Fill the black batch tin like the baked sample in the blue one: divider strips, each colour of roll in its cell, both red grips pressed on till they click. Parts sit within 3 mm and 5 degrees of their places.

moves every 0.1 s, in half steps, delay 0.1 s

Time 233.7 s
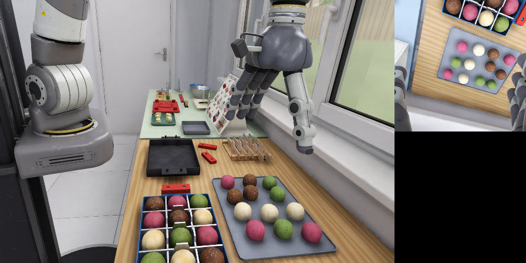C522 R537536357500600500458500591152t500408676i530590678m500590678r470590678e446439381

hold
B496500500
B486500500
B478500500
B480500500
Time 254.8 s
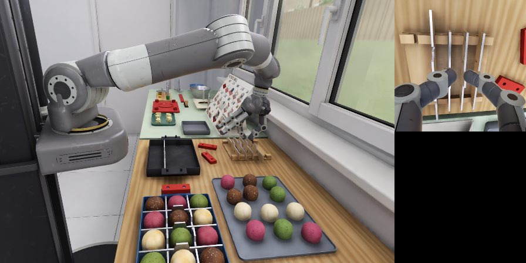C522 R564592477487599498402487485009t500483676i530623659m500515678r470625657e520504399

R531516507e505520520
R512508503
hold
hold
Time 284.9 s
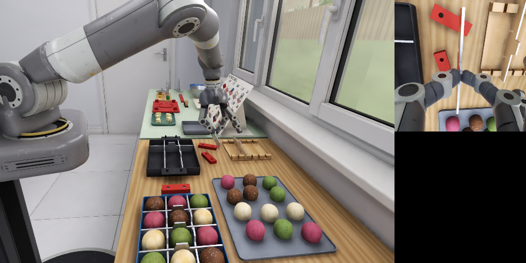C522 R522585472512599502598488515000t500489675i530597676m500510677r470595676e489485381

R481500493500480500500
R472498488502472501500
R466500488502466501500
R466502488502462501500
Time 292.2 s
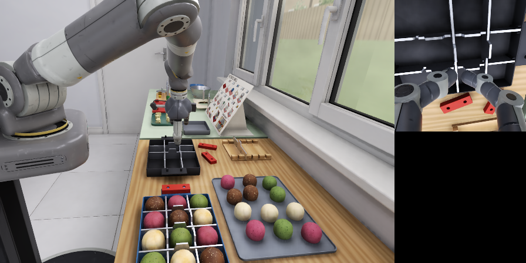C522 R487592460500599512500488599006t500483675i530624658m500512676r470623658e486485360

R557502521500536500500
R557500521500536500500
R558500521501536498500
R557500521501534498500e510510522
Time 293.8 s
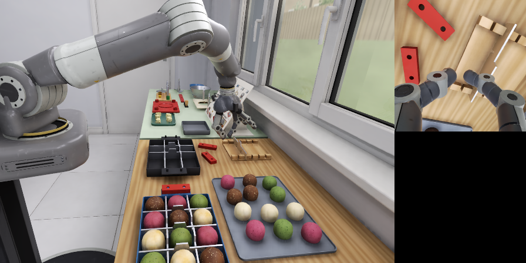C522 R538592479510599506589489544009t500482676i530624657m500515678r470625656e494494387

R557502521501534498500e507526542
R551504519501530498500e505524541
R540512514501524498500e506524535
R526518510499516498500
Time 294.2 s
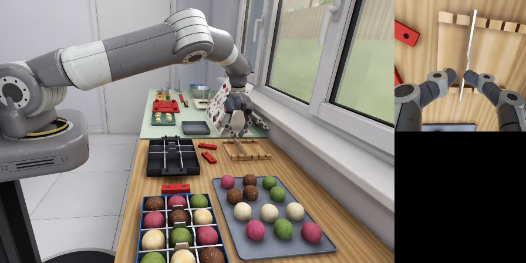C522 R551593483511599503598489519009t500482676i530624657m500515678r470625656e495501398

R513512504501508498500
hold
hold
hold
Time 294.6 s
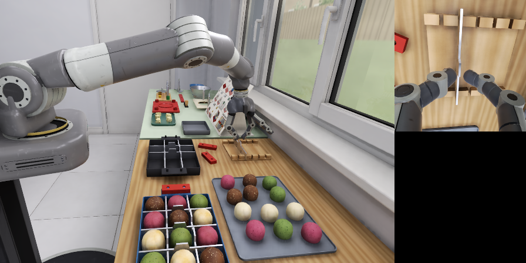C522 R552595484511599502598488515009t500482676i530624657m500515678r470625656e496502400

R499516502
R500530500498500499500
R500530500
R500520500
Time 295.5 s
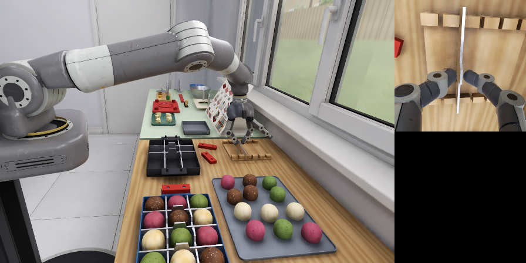C522 R552601484512599502598488515009t500482676i530624657m500515678r470625656e496505401

Rt500505500m500495500
R500500500t500505500m500495500
Rt500505498m500492497r500499501
Rt500516492i500497503m500475486r500494505
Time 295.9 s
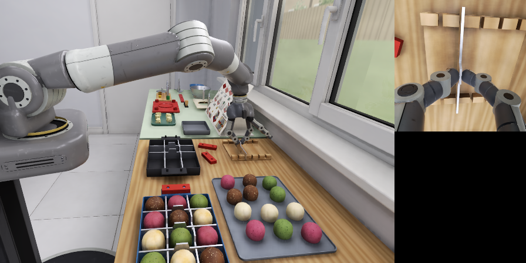C522 R552601484512599502598488515000t500487676i530624657m500511679r470625657e496505401

Rt500525485i500493506m500461474r500493506
Rt500528483i500490508m500458471r500492506
Rm500458471r500492506
R500486500t500527485i500492506r500492506
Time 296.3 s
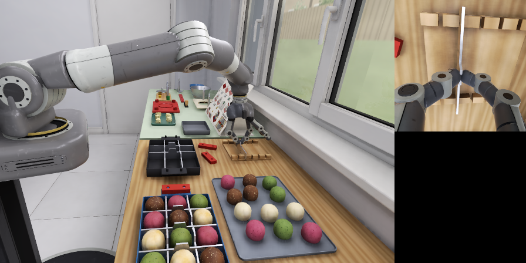C522 R552601484512599502598488515000t500489675i530617664m500509677r470617663e496505401

R500464500i500492505r500492505
R497444497500498500500i500492505r500492505
R491434495500494500500i500492505r500492505e492468485
R481442488500486500500i500492505r500492505
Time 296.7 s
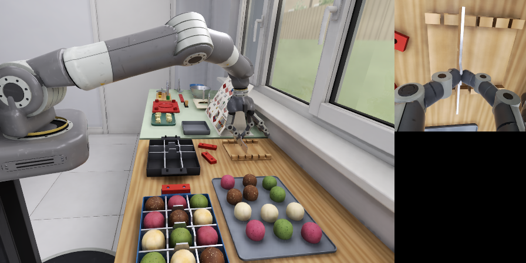C522 R552592484512599502598488516000t500489675i530607670m500509677r470608669e495501400

R463466477500476500500i500492504r500492505
R451488469502468501500i500495503r500491504
R445496467502466501500
R445498465499466502500i500497501r500495502
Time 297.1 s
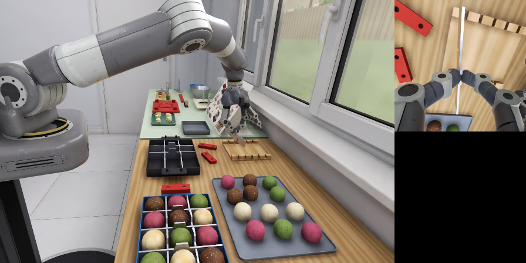C522 R543586479512599505593487535000t500489675i530600674m500509677r470597675e493493391

R445498467499464502500i500499500e493486446
R445500467501464502500
R445500465501464502500i500497501
R445500467499464502500
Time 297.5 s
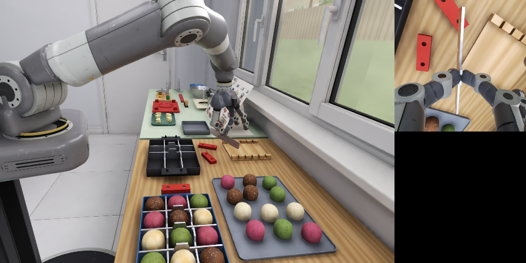C522 R531586471510599509580487559000t500489675i530598675m500509677r470594676e491489378

R443500467499464502500e489492453
R445500467501466502500
R447500466501466504500
R447500468499464504500
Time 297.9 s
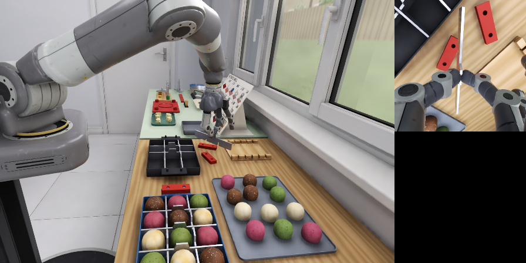C522 R519586464507599512561487578000t500489675i530595676m500509677r470594676e488486367

R447500468499464502500
R445500467499466502500e485498458
R444500465499466502500
R445500467501464502500
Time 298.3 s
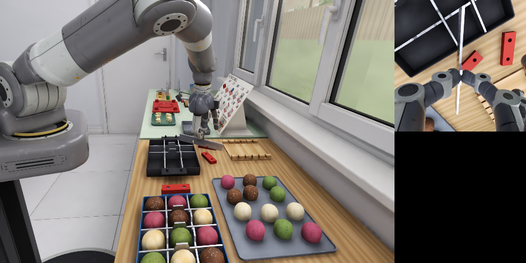C522 R506586457502599513537487592000t500489675i530595676m500509677r470594676e485484358

R447498468501464502500
R447500468499464502500e487500467
R445500467499464504500
R445502467499466504500
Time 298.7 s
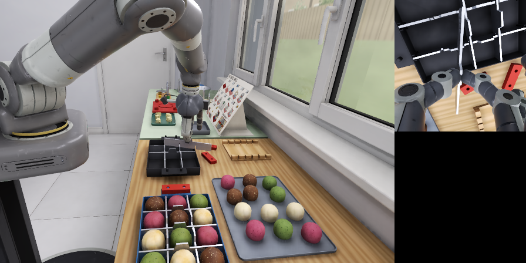C522 R494586450498599513510487599000t500489675i530595676m500509677r470594676e481483350

R447504468499466502500
R457514475499472502500
R473532484499482502500e506516493
R488534492e511518499
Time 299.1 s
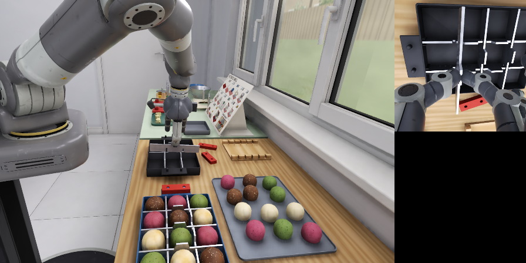C522 R484588443494599512488487598000t500489675i530595676m500509677r470594676e477483344

Re506510502
R498502499498500499500
hold
hold
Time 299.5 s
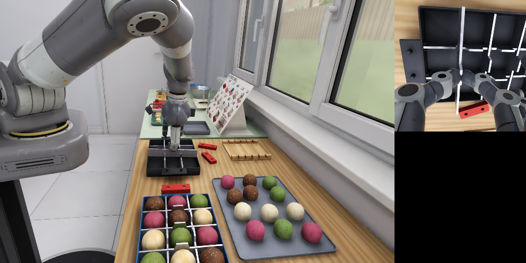C522 R483591443493599511486488598000t500489675i530595676m500509677r470594676e479485344

R500502500502500501500
R500506500501500502500
R501510498
R500510500
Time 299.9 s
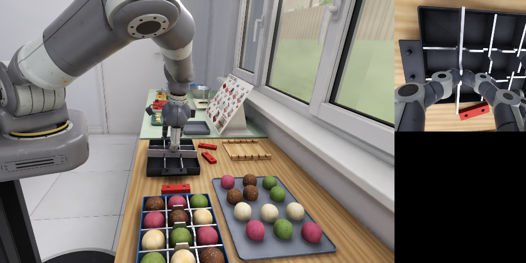C522 R483592443492599512486487598000t500489675i530595676m500509677r470594676e479486344

R500510500
R500510500
R502510501501500498500
R502508501
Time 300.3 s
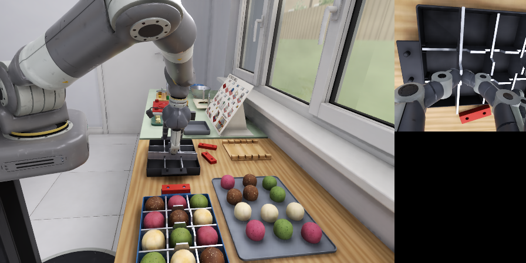C522 R483595443492599512486487598000t500489675i530595676m500509677r470594676e480487344

R500508500501500496500
R500508500501500496500
R498510499501500496500
R498510499501500496500
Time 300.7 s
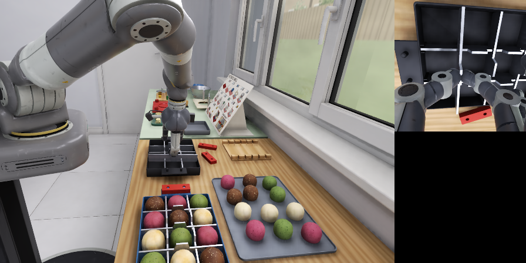C522 R483597443495599513486487598000t500489675i530595676m500509677r470594676e480487344

R498510499501500496500
R498510499
R498510499
R500510500
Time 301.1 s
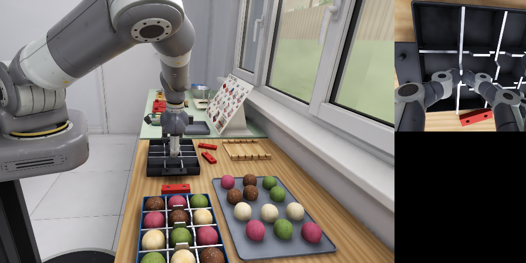C522 R483600443497599513485487598000t500489675i530595676m500509677r470594676e481487345

R500510500
R500512500
R498512499e506510500
R498508499501500498500e504510499
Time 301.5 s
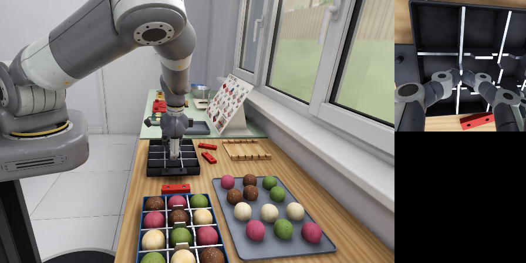C522 R483602443497599513485487598000t500489675i530595676m500509677r470594676e482488346

Re502504501
R500504500
R500500500
hold
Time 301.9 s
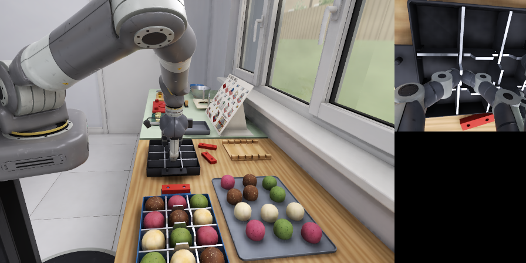C522 R483602443498599514485486598000t500489675i530595676m500509677r470595676e482489345

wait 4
Rt500515493m500474486
Rt500501499m500497499
Rt500499500m500501500
Rt500498500m500502500
Rt500497500m500503500
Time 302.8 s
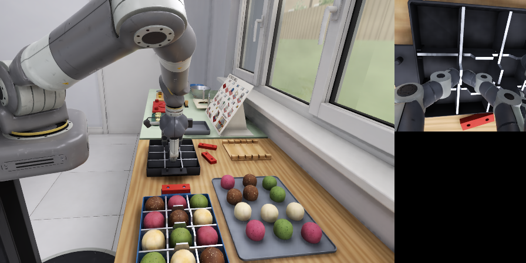C522 R483602443498599514485486598001t500487675i530595676m500512678r470595676e482489345

Rt500495500i500506497m500504500r500506497
Rt500494500i500517491m500505500r500512494
Ri500524485r500524485
Rt500497501i500520487m500502500r500521487
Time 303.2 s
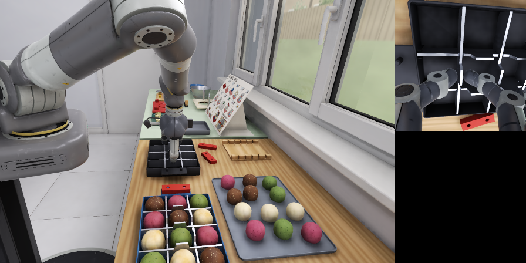C522 R483602443498599513485486598010t500483675i530605671m500516678r470602672e482489345

Ri500514490r500517488
R502488501i500508494r500509493
R504462499
R523450492498506499500t500492500i500502498m500508500
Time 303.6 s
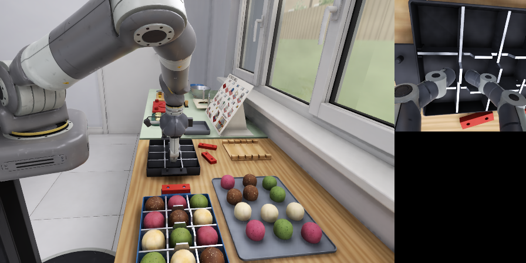C522 R483600443498599513485486598013t500480676i530623658m500517678r470623659e482489345

R558460479496516501500t500484500m500516500
R589480472496524501500t500481500m500519500r500501499e490498485
R601492467496528501500i500503498e499508489
R604498465496528501500e503508497
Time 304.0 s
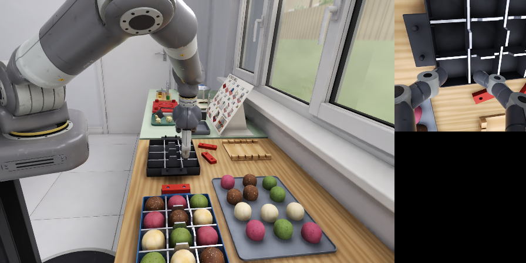C522 R497593438499599511498489599043t500466676i530622659m500533678r470624657e478485342

R603500467496528501500i500502498e507506504
R603502467494528498500e510508509
R606500466494528498500e515510515
R606500466494528500500e516512517
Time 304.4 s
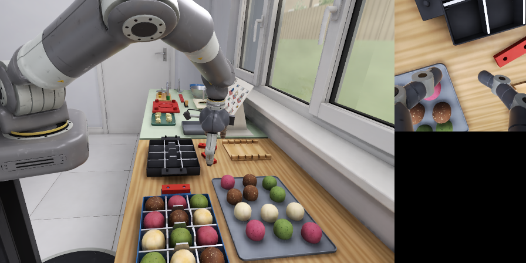C522 R520593431500600508520492598053t500461676i530625657m500537678r470625657e479487342

R606500466494528500500e519516520
R603502467496526499500
R604500465496526499500
R604500465494528500500
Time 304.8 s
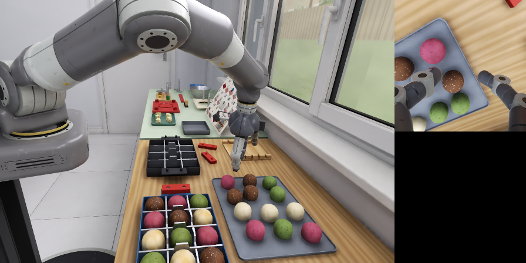C522 R543593423500600504540496592053t500461676i530625657m500537678r470625657e484491347

R605500468494528500500
R591506472496524499500e529534536
R566518480498518499500
R537524486498510499500
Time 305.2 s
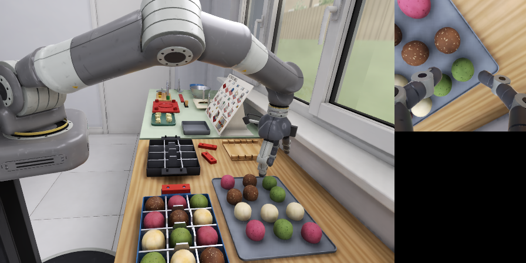C522 R564594416499600501557499582053t500461676i530625657m500537678r470625657e490497355

R516514496
hold
hold
hold
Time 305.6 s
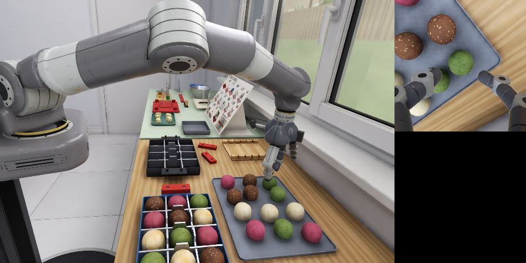C522 R568596415499600501559500581053t500461676i530625657m500537678r470625657e492500358

R499516504501500498500
R496530505
R497538503499500498500
R499534502
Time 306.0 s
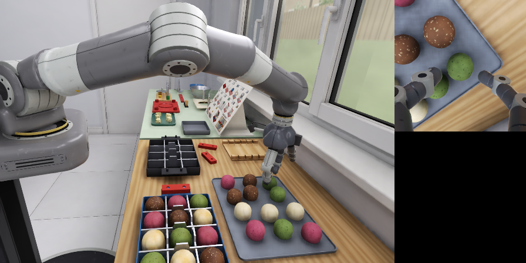C522 R567601416500600501559499581053t500461676i530625657m500537678r470625657e492502358

R499520502
hold
hold
Rt500505500m500496500
Rt500512500m500488500
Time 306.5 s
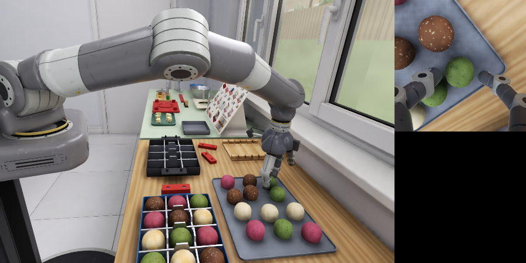C522 R567604416501600500559499581053t500461676i530625657m500537678r470625657e493504358

Rt500512500m500488500
Rt500513500m500488500
Rt500501499i500499501m500498499r500499501
Rt500501498i500494505m500496498r500494505
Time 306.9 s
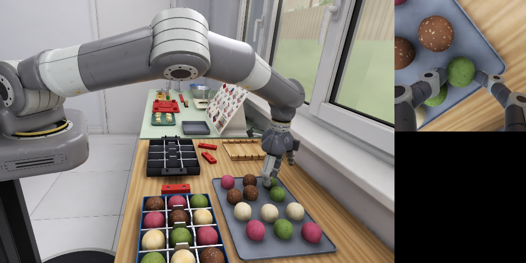C522 R567604416501600500559499581037t500470677i530625657m500530679r470625657e493504358

Rt500501498i500493506r500493506
Rt500505499i500493506m500493498r500492506
Ri500493505m500494499r500492506
hold
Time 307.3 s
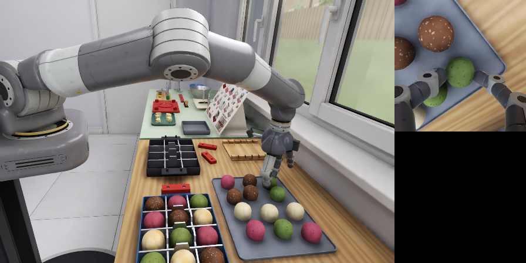C522 R567604416501600500559499581038t500468676i530618663m500529678r470617663e493504358

Ri500496503r500495503
R500496500t500504499i500497502r500497502
R500474500e495492494
R498448501
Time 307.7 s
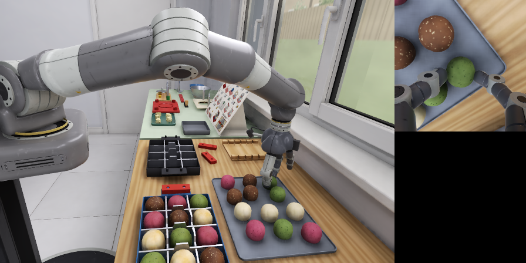C522 R567604416501600500559499581037t500469676i530612667m500530678r470611667e493503358

R493430504
R483430514
R458452538
R432480562502500501500e489474501
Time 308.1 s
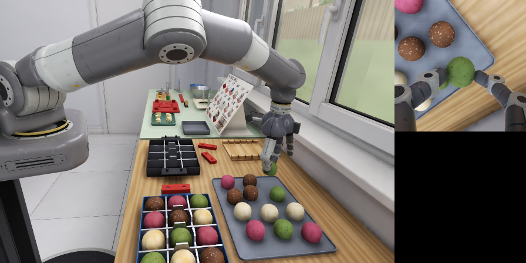C522 R565589418502600500559499581037t500469676i530611667m500530678r470611667e490496357

R421496573e493484502
R418498574e495482511
R418498576e497484516
R418498576
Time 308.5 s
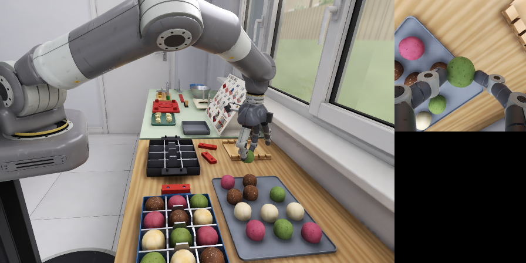C522 R547588434502600501559498580037t500469676i530611667m500530678r470611667e488490358

R419500572502500501500
R419500572e501490525
R418500574e504494530
R418500574e506494537
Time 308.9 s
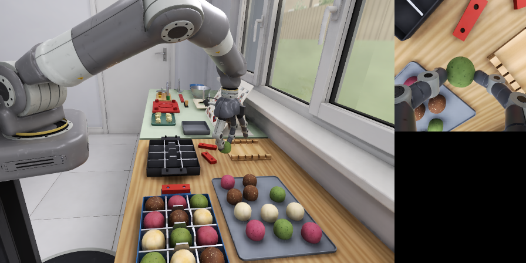C522 R529588450502600501559498580037t500469676i530611667m500530678r470611667e488487364

R416498574502500501500e505494541
R416500574e506496545
R419500572e506498550
R420500575e505498556
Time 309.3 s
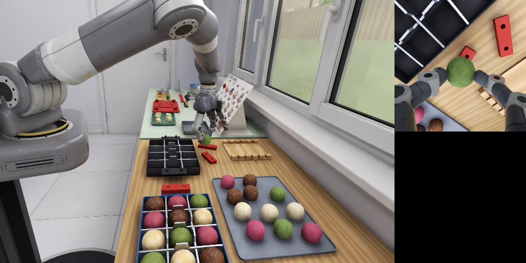C522 R511588467502600502560497580037t500469676i530611667m500530678r470611667e489486373

R418502574e504500557
R424506568502500501500e504506557
R447522547e508514544
R472536523e511522528
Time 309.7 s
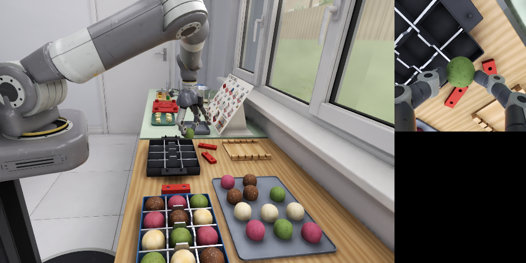C522 R494590482503600502560497580037t500469676i530611667m500530678r470611667e490486386

R490528507
hold
hold
hold
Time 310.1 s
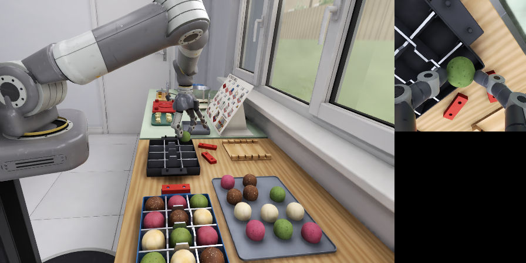C522 R492594484502600502560497580037t500469676i530611667m500530678r470611667e491489390

R501516502
R501530502
R502534501
R500526500
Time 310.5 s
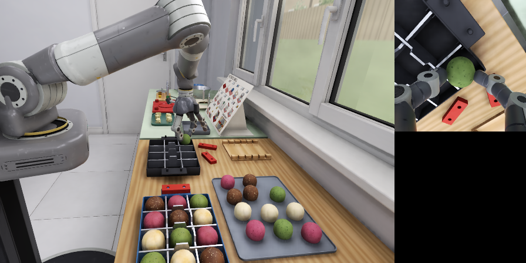C522 R492599484502600502560497580037t500469676i530611667m500530678r470611667e492490391

R498516499
hold
hold
Rt500502500m500495499
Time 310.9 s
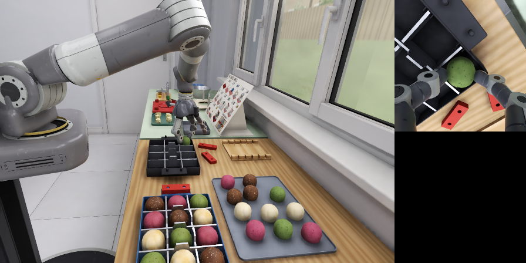C522 R492601484502600502559497580037t500470676i530611667m500530679r470611667e493492392

Rt500501500m500498500
Rt500499500m500501500
Rt500497500m500502500
hold
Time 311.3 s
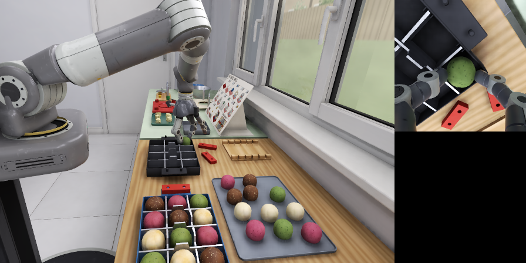C522 R492601484502600502559497580039t500469676i530611667m500532679r470611667e493492392

hold
hold
R500498500t500497501
R500492500
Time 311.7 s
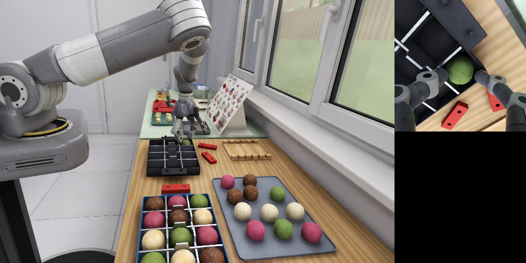C522 R492601484502600502560497580040t500469675i530611667m500532679r470611667e493492392

Ri500502499r500502499
R501496498i500507495r500507495
Ri500510493r500510493
Ri500509492m500499499r500510492
